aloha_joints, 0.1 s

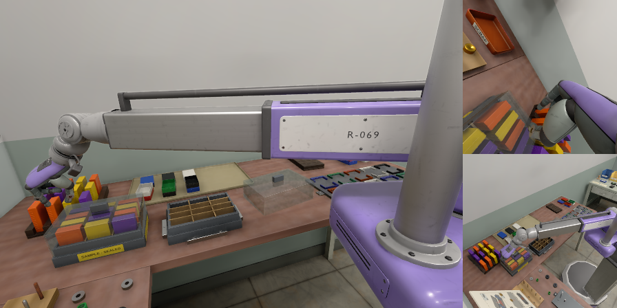R joints -79 90 300 8 -49 -43, 213 889 159, 32 13 -94, -37 93 0, 14, tips 15 25 122, 15 71 123, 6 36 87, -9 31 78, -18 32 70. Torso joints 697. Base. Camera -291 406 441, 95 2 -33, 1 -100 -5
[-1.371, 1.575, 0.300, 0.134, -0.858, -0.753, 0.15, 0.015, 0.025, 0.122, 0.015, 0.071, 0.123, 0.006, 0.036, 0.087, -0.009, 0.031, 0.078, -0.018, 0.032, 0.070, 0.697, 0.000, 0.000, 0.000]

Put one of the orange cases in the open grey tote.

[-1.371, 1.575, 0.301, 0.134, -0.859, -0.753, 0.15, 0.015, 0.024, 0.122, 0.015, 0.071, 0.123, 0.006, 0.037, 0.087, -0.009, 0.031, 0.077, -0.018, 0.032, 0.071, 0.697, 0.019, 0.033, 0.002]
